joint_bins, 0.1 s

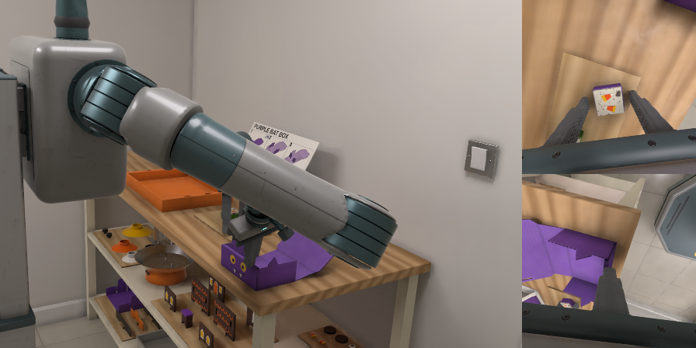R joints 60 45 -90 132 -132 59 -3, 446 -66 934, 19 47 -86, -98 -1 -22, 0. L joints 59 43 -74 97 67 -86 -13, 598 271 889, 0 0 -100, -90 -44 0, 77. Torso joints 834. Base. Camera -224 -1116 1482, 53 81 -25, 84 -54 6

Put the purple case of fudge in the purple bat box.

128 128 128 128 128 128 128 0 128 128 128 128 128 128 128 154 128 128 128 128
